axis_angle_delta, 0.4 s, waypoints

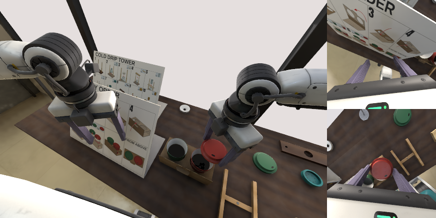R 377 -91 144, 0 0 -100, -84 -54 0, 86. L 300 251 188, 0 0 -100, 39 -92 0, 89. Base. Camera 147 21 541, 66 18 -73, 27 -96 0

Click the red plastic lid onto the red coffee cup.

right position: -0.9 1.0 -0.9; rotation: 0.83 0.56 0.00 4.4; gripper: 7.3
left position: 0.0 -0.1 0.0; rotation: 0.60 -0.19 0.78 0.1
base: 0.0 0.0 0.0
